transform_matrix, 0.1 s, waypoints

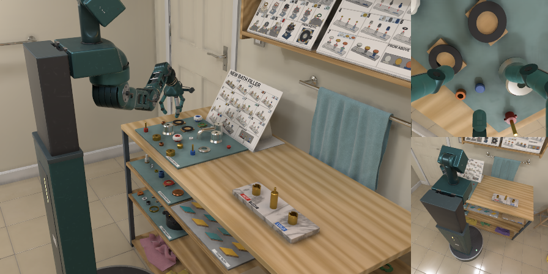R 540 440 97, 0 0 -100, -94 -34 0, 68, tips 0 -42 152, 37 21 152, -37 21 152. Base. Camera -370 -1347 899, 47 77 -42, 86 -52 1
matrix: 0.343 -0.939 -0.001 0.540 -0.939 -0.343 0.001 0.440 -0.001 0.001 -1.000 0.097; gripper: 0.068; thumb: 0.000 -0.042 0.152; index: 0.037 0.021 0.152; middle: -0.037 0.021 0.152
base: 0.000 0.000 0.000

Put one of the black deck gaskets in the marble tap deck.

matrix: 0.277 -0.961 -0.001 0.569 -0.961 -0.277 0.001 0.411 -0.001 0.001 -1.000 0.097; thumb: 0.000 -0.043 0.153; index: 0.037 0.021 0.153; middle: -0.037 0.021 0.153
